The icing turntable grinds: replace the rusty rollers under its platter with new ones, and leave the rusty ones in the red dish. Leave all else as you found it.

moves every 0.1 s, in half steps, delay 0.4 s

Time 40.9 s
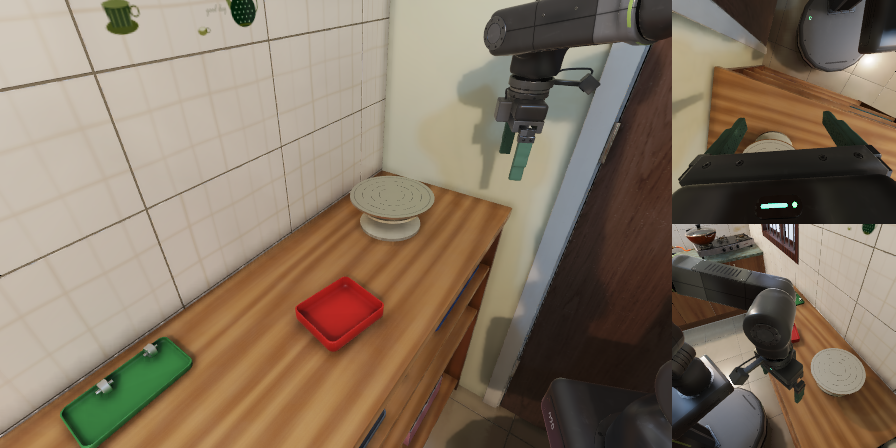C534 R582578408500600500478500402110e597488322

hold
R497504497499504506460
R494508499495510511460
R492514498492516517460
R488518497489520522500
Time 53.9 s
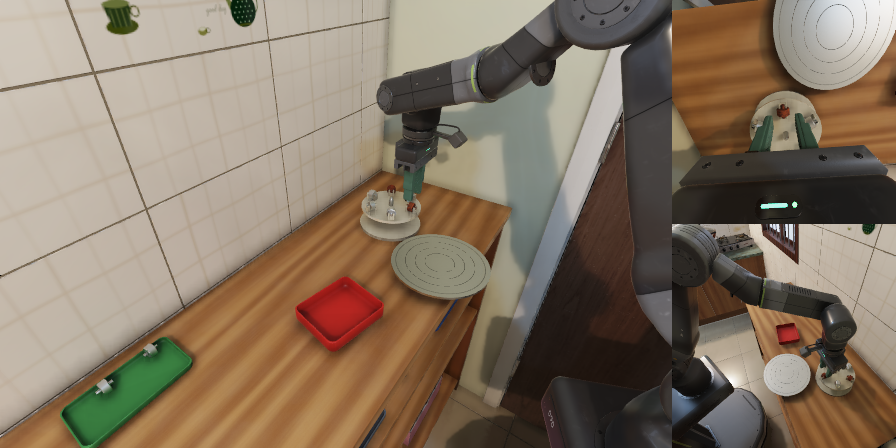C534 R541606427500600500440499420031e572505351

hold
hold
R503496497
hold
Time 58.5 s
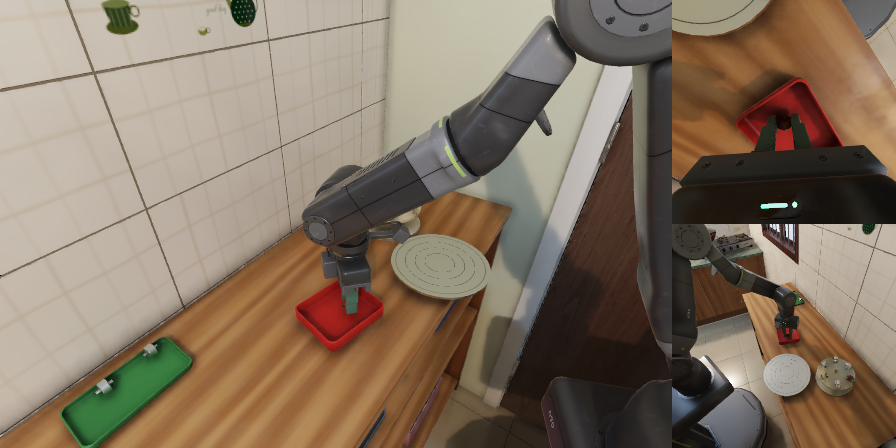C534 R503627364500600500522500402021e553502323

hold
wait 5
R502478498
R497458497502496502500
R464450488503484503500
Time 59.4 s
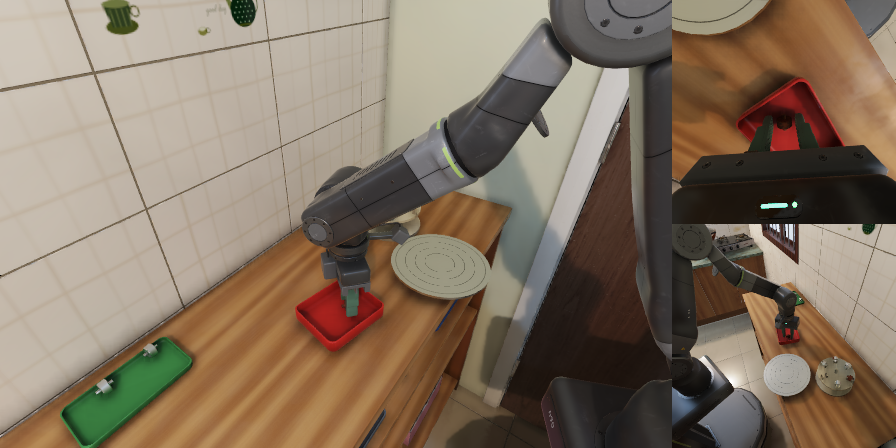C534 R503627364500600500521500402032e553502323

R429458478505474503500
R404470470507470504500
R397478468507470506497
R393486467507470506500
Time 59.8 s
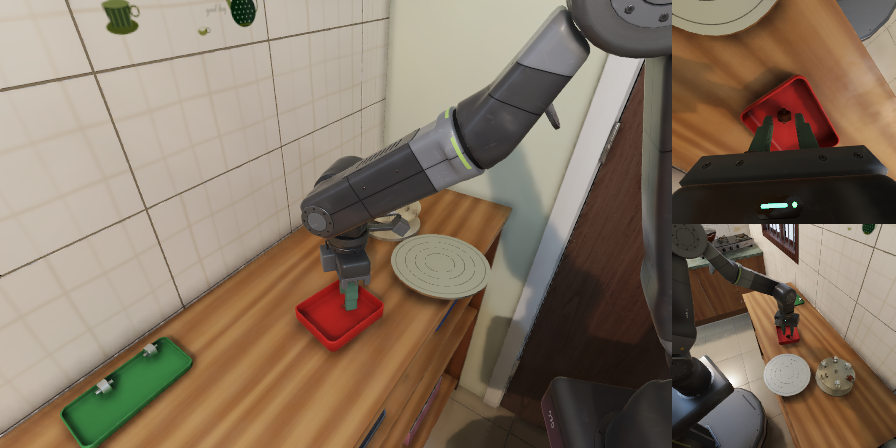C534 R502622364499600501524501403032e555500322

R393490467507470506500
R393492467506470508500
R393492467505472507500
R391494467505472505500
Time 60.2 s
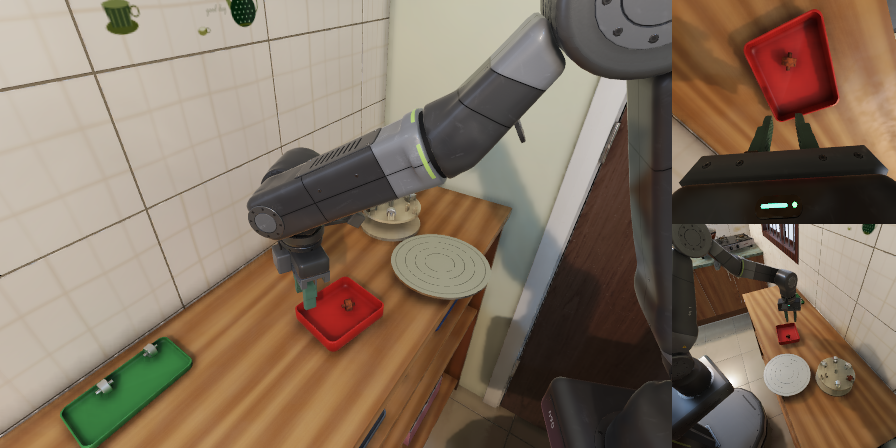C534 R481616358496600505544506411032e550503317

R391496465507472506500
R393498465507470506500
R395498468506470508500
R397506468506470508500
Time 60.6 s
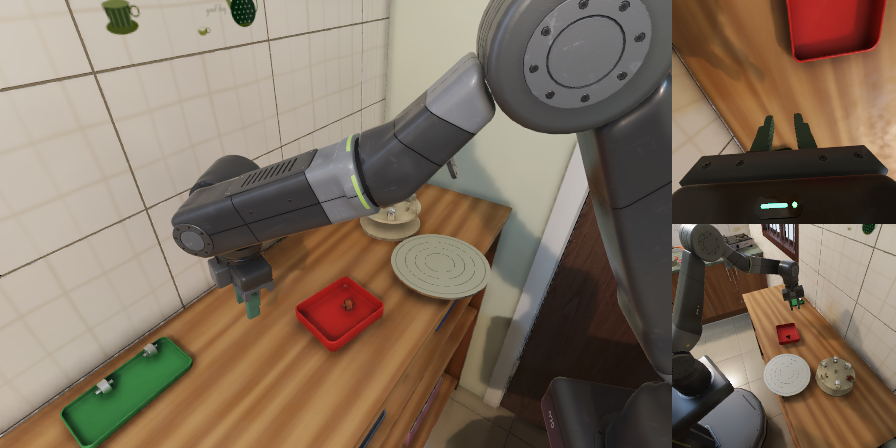C534 R457614351491599508562512422029e539510314

R406512470507470506500
R435520479505476505500
R465522490503484505500
R486516497
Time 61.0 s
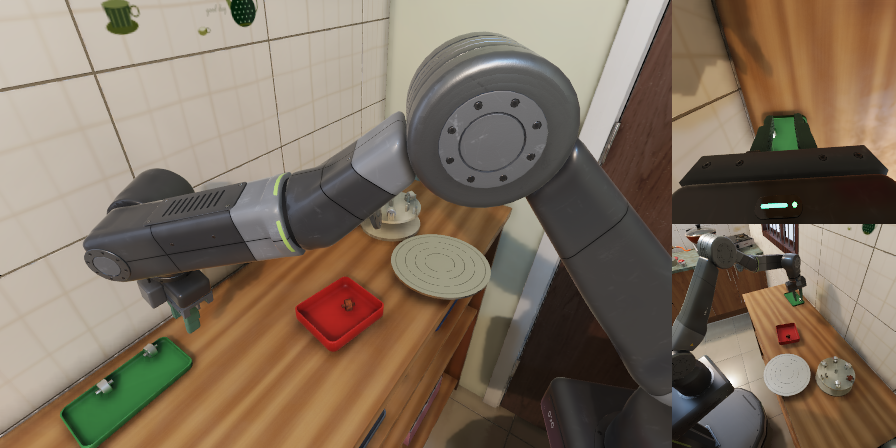C534 R434614344485598510577518439029e526522310

R496508499
hold
hold
hold
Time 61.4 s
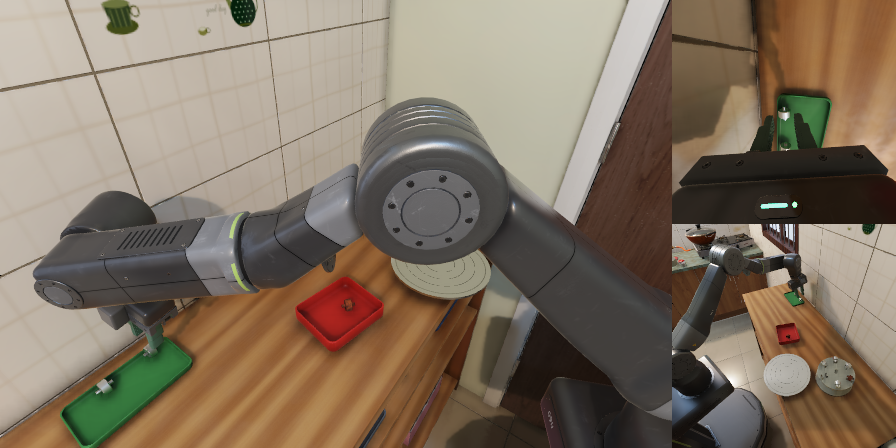C534 R421619340481598511585522452029e517532308

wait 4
R500516500
R498534500
R496540499
R496530501
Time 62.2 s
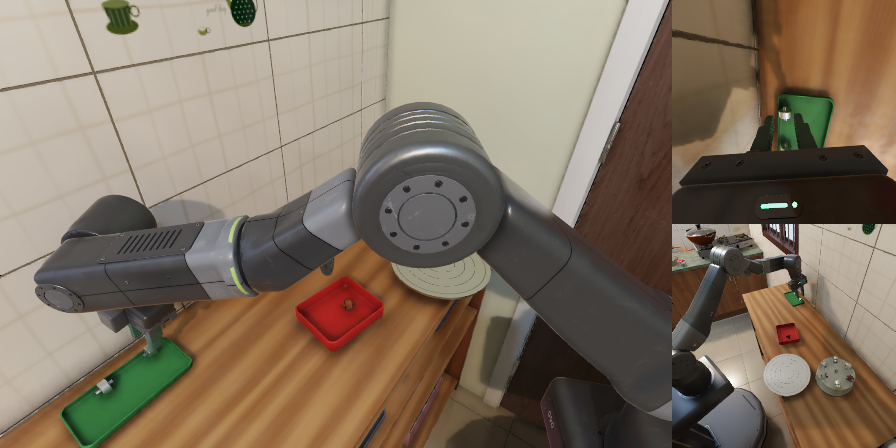C534 R421619340481597511585522452029e517533308

R498514502
hold
R502500500
R502500500500500500472
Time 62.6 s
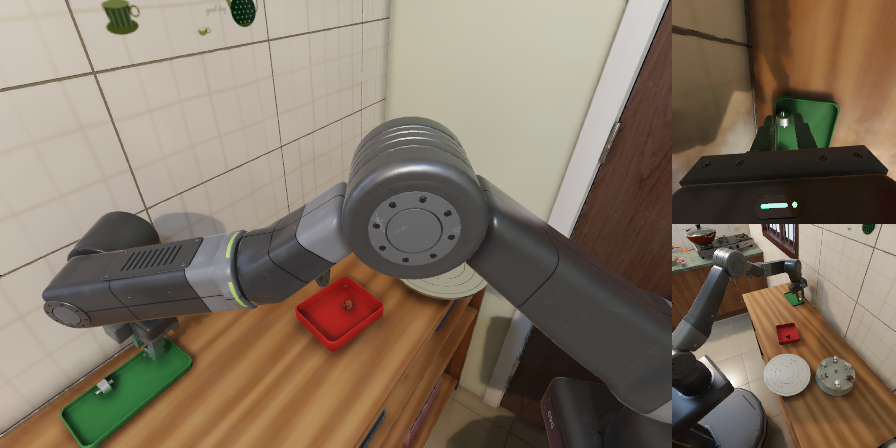C534 R420626340481597511585522452029e515536308

hold
hold
hold
hold
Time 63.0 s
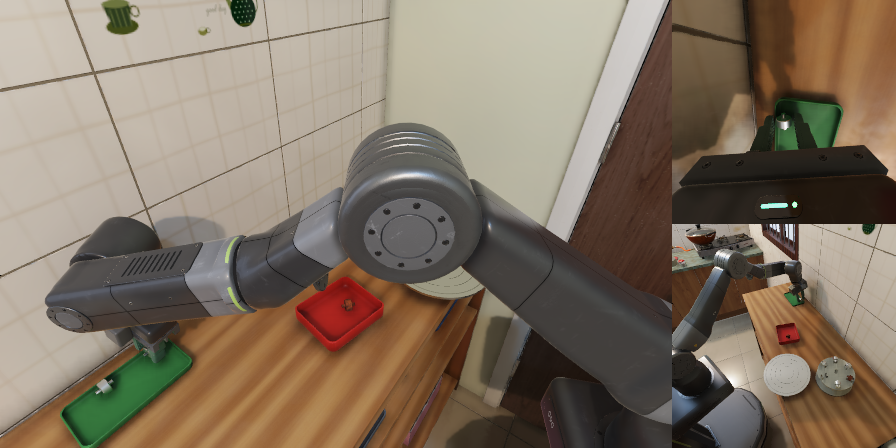C534 R420627340481597511585522452029e514537309

hold
hold
hold
R506482501500504500500
R513466507500510500500
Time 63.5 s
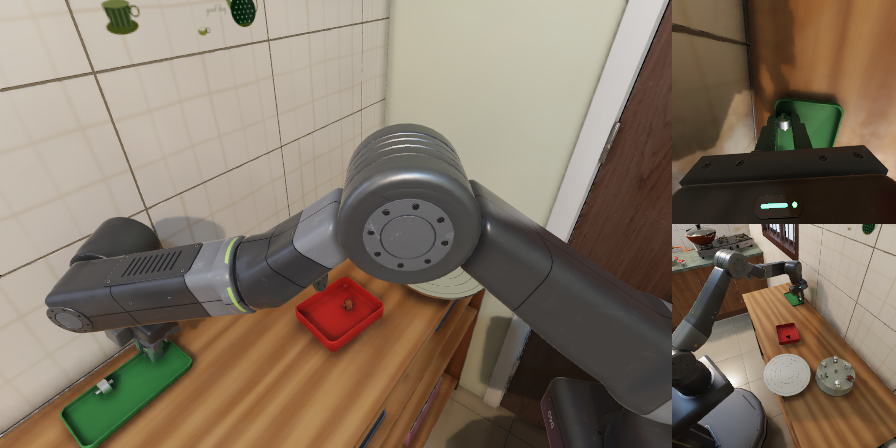C534 R420628340481597511585522452021e514538309

R535458525498518500500
R560460542496528499500
R577466557494534499500
R587474561494534499500
R590480564494534499500
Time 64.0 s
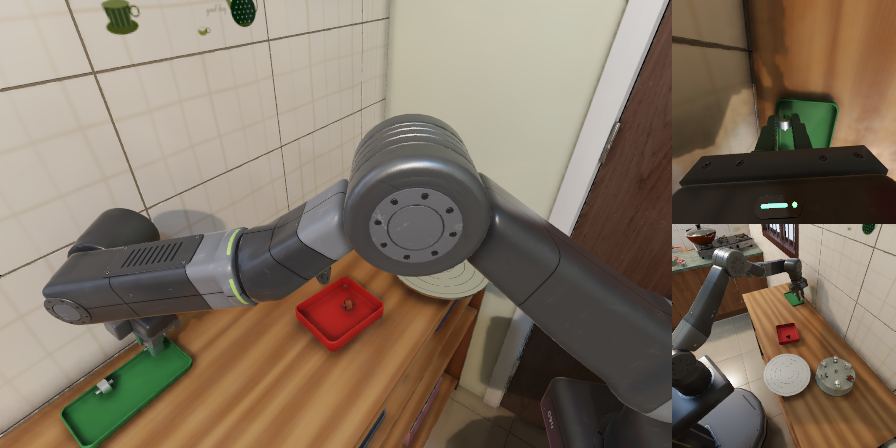C534 R421623341481598512582522448021e515536309

R590480564494534499500
R590482564496534499500
R590484564496534499500
R590486564497532497500
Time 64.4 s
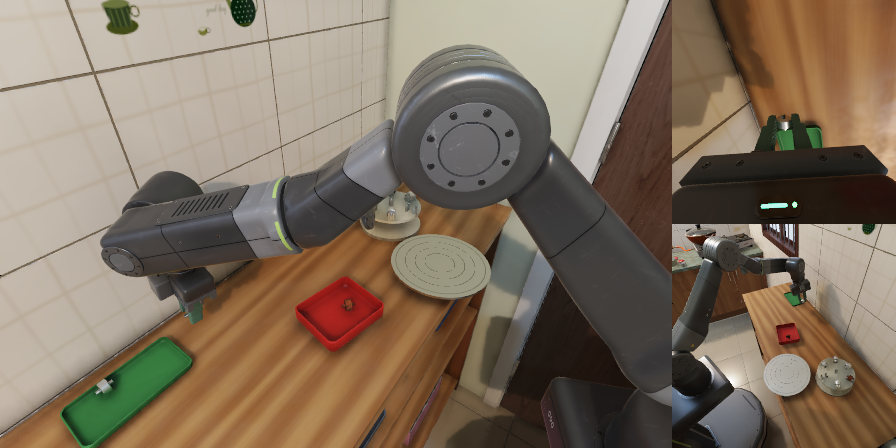C534 R438617353485598512567519429021e524524314

R590486564495532497500
R590486564494532499500
R590486564496534499500
R590486564497534497500
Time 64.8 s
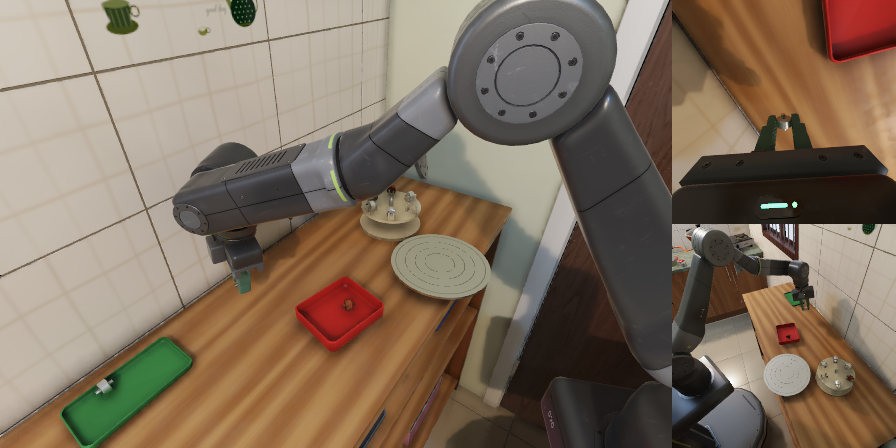C534 R457614367488599512547516413021e535514320

R589486561497532497500
R589484561494532499500
R589484561494532499500
R590486564496532499500
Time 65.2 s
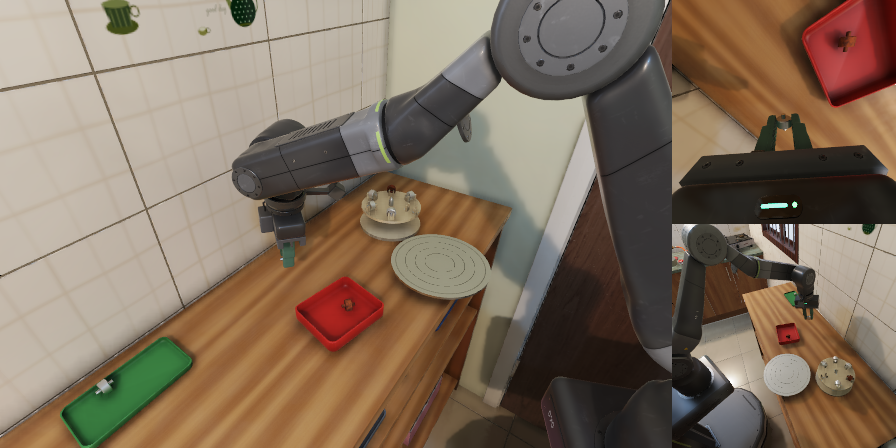C534 R476611381492599511525512404021e545508326

R590486564497532497500
R589484561497534497500
R589486561496534499500
R589488561496532499500
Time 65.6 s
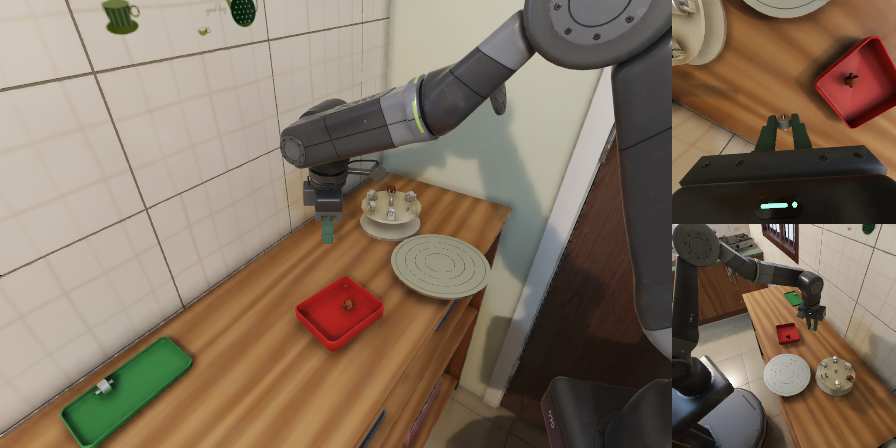C534 R495608395495600508501508400021e554504332

R591488562494532499500
R589490561494534499500
R589494559497536497500
R582502556497534497500
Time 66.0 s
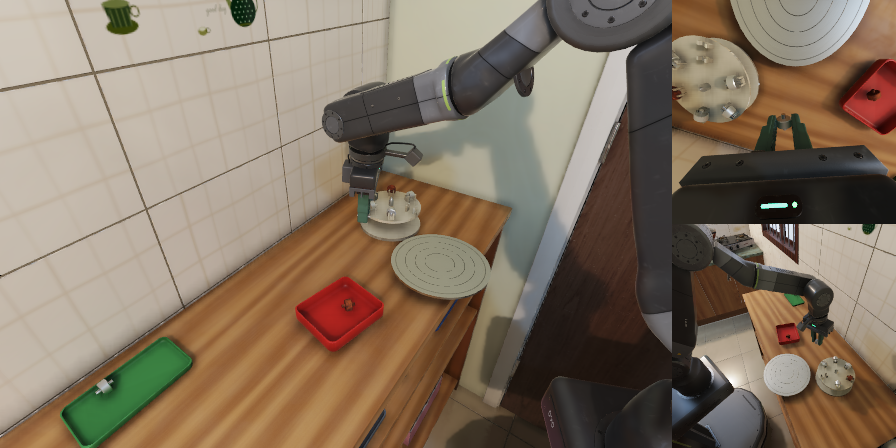C534 R514606408497600506477505403021e562502338

R569510547496532499500
R544518531496524499500
R522522513498514500500
R508516502500506500500
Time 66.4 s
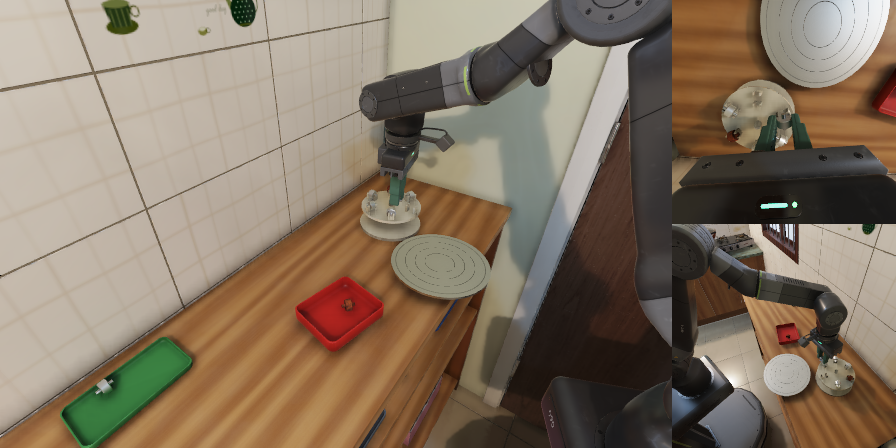C534 R533605422499600502453502412021e569503345

R502508498
hold
hold
hold
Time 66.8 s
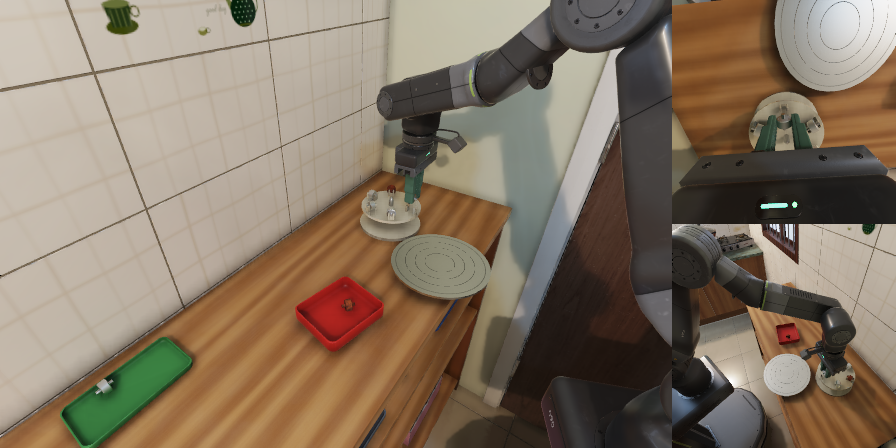C534 R541609428500600500440500420021e572505352

hold
hold
R501498496
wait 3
R501500496
R501502496
R501506496
R502508498
R502510498
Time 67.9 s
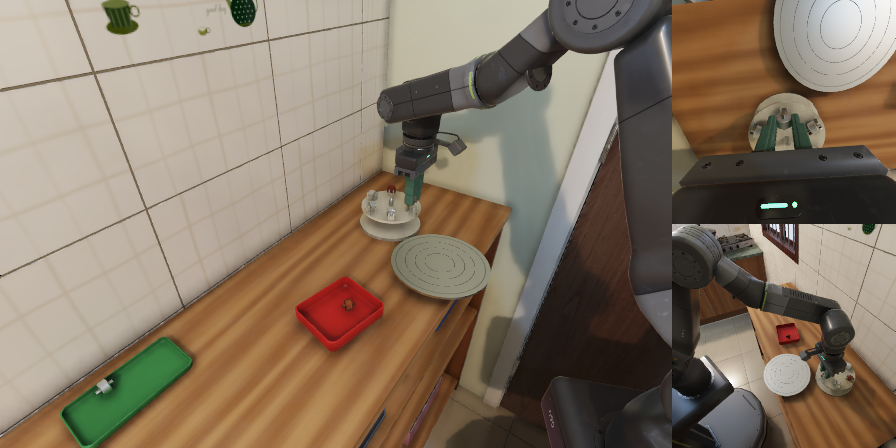C534 R541609427500600500440500420021e571506352

R500510498
R500510498
R500508498
R502508498500500500510
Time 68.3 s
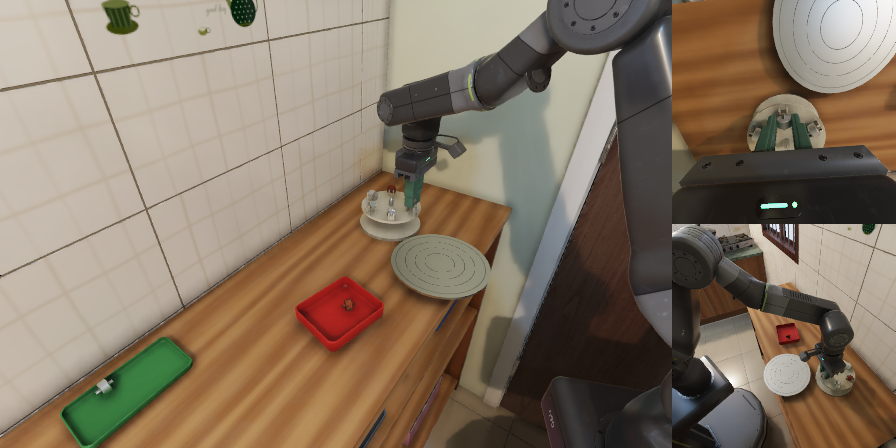C534 R541611427500600500440500420021e571506352

hold
hold
hold
hold
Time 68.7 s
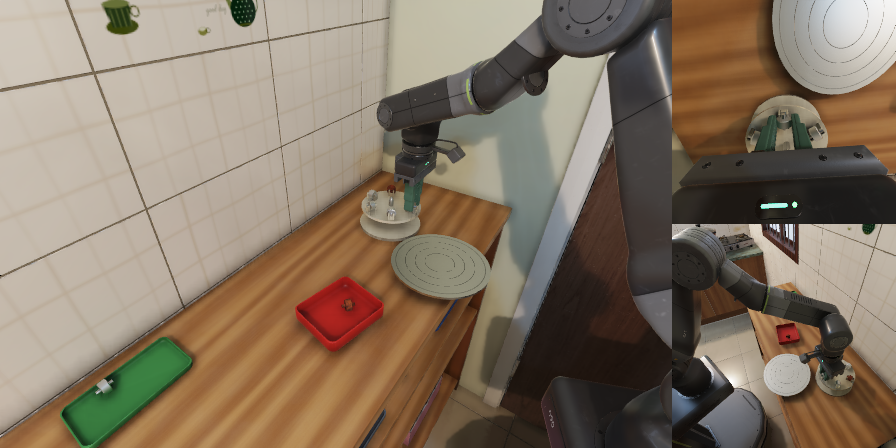C534 R541613427500600500440500420021e571507353

hold
hold
hold
R500480498500502500500
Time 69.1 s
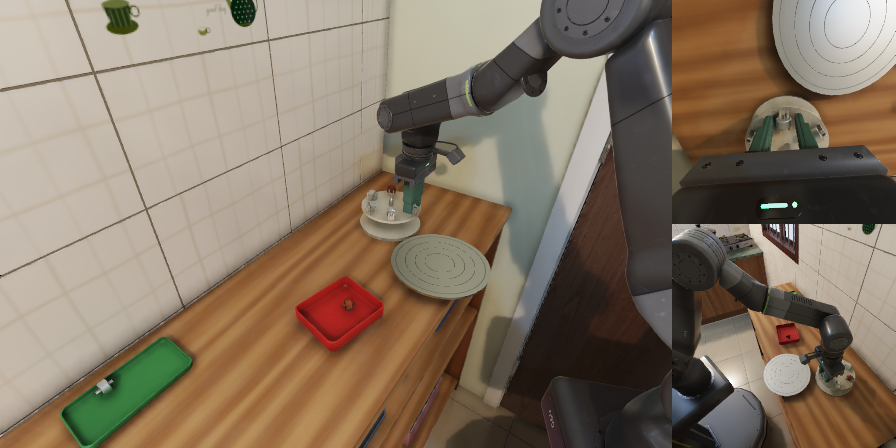C534 R541614427500600500440500420031e570507354

R500464498500504500500
R497462503500516500500
R495474513500530500500
R491482521500536500500
R490486524500538500500
R487488528502538500500
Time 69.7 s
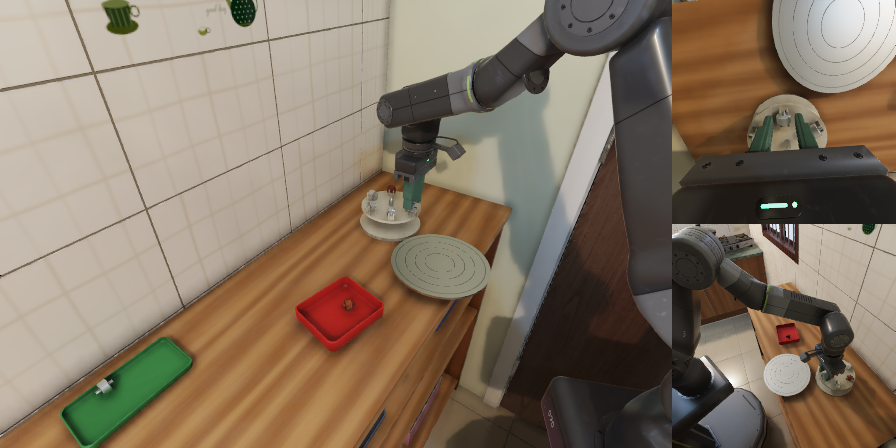C534 R541611427500600500439500421031e571506352

R487490530500538500500
R487490530500538500500
R487490532500540500500
R487492532502540500500
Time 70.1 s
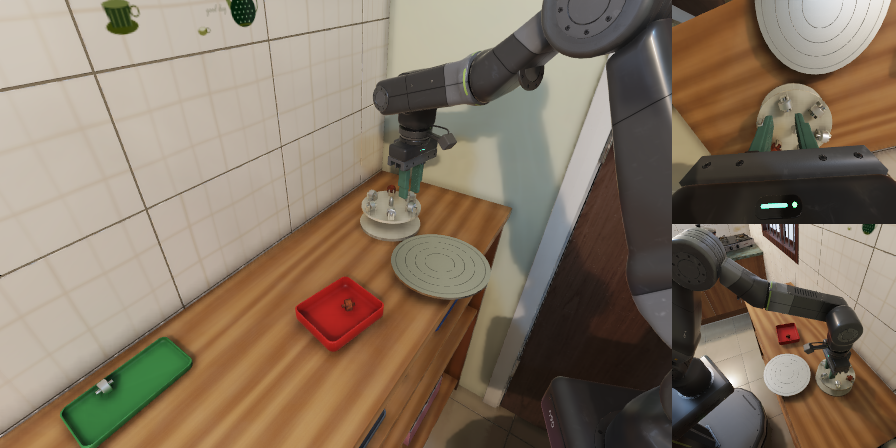C534 R539606431500600500421500438031e571507354

R487494530500538500500
R487494528500538500500
R487496528500538500500
R490500524502536500500
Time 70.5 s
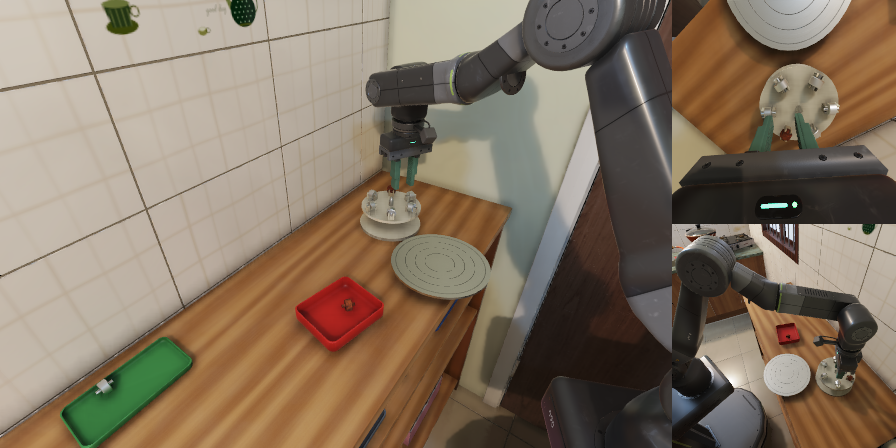C534 R536605439500600500407500463031e568511358

R491504521502534500500
R495506511500526500500
R499508504500516500500
R500508500500508500500
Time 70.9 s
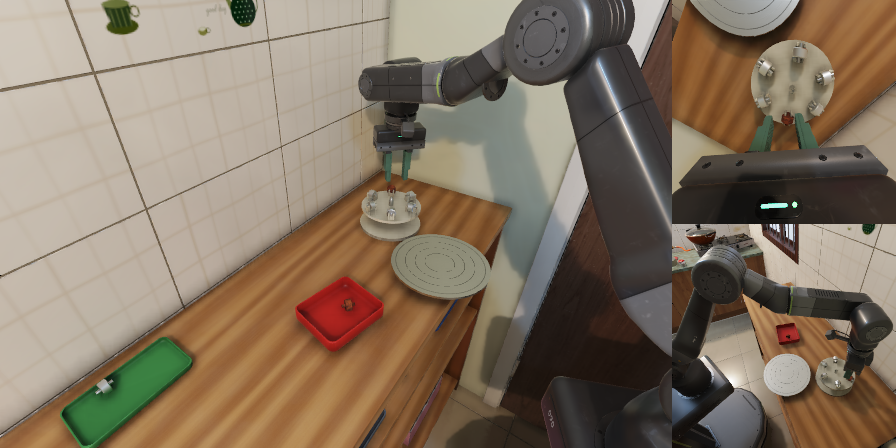C534 R533604445500600500400500492031e566516363

hold
R501500496
hold
hold
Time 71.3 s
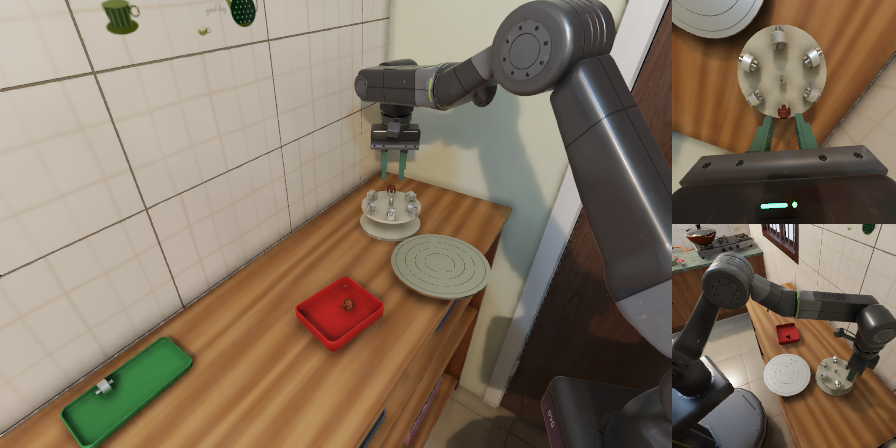C534 R532606449500600500401500511031e564519366

hold
R502516498
R502534498
R502540498
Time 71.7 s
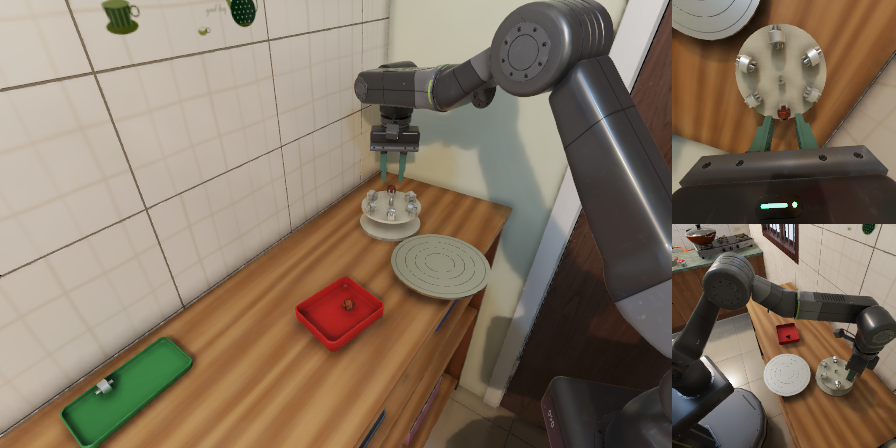C534 R532606449500600500401500512031e564520366

R500532498
R500518498
hold
hold
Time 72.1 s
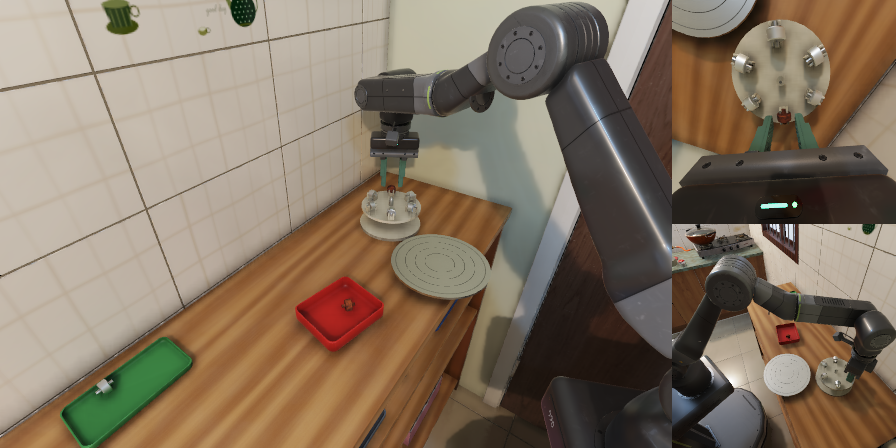C534 R532611449500600500401500512031e564521367

R502496498502500500469
hold
hold
hold
R501498496
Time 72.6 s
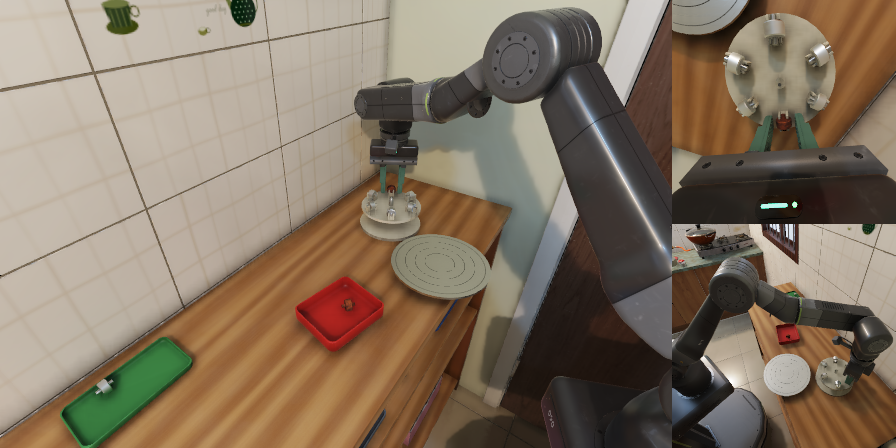C534 R532615449500600500401500512031e563522368

hold
hold
hold
R502484498
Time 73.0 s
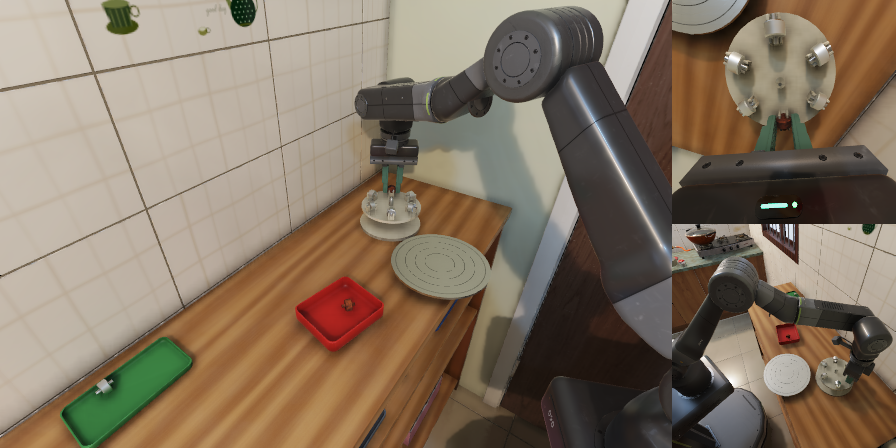C534 R532615449500600500401500512021e563522368

R501468496
R497458485500502500500
R489462469500504500500
R477472439500504500500
R468484415500506500500
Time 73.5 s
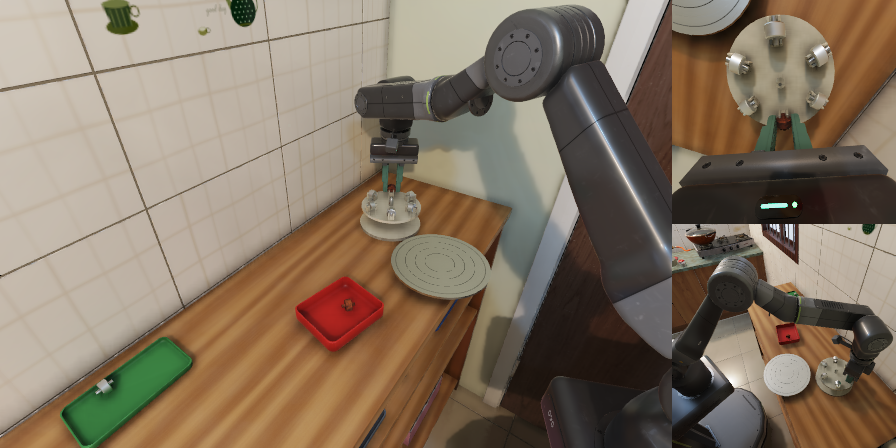C534 R532613449500600500401500512021e563522367

R462494399500508500500
R460502396500508500500
R460508396500506502500
R460508396498506502500
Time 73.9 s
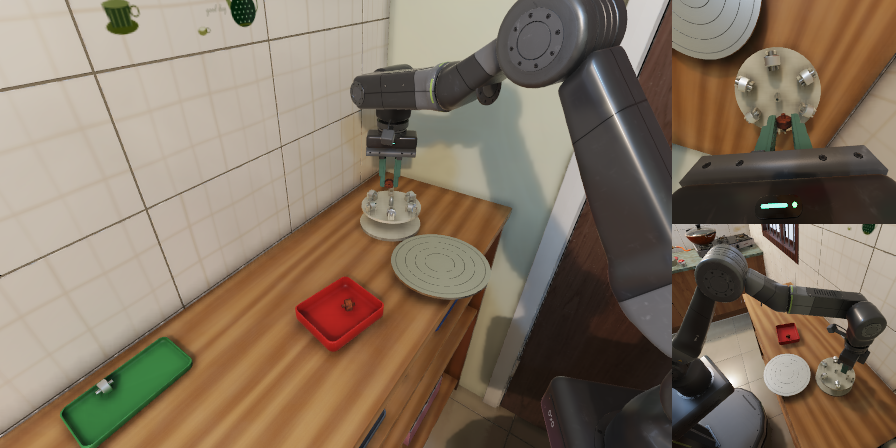C534 R528606440500600500401500515021e564516362

R462508395498506500500
R461510395500506500500
R460510396500506500500
R460510398500506500500
